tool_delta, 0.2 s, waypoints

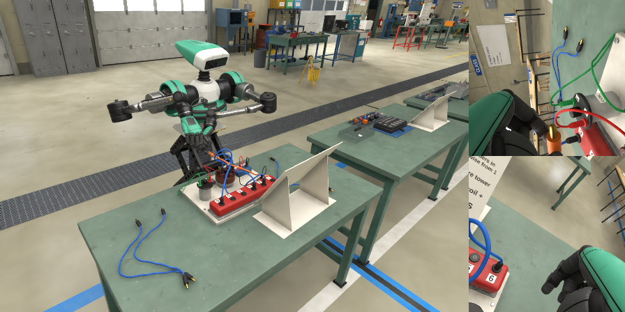R -143 596 1150, 1 100 0, 52 -1 -85, 16, tips 15 25 124, 15 68 126, 6 44 74, -10 40 66, -21 39 59. L -92 713 1317, 50 59 -63, 77 2 64, 4, tips 17 -34 124, 16 -60 126, 6 -45 62, -10 -43 56, -22 -42 51. Base. Camera 917, 2 48 88, 100 -4 0

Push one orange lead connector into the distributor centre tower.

R500500500500500500500t500500500i500500500m500500500r500500500l501500500 L500500500500500500496t499491497i501510497m500500500r500501500l500500500 B500500500
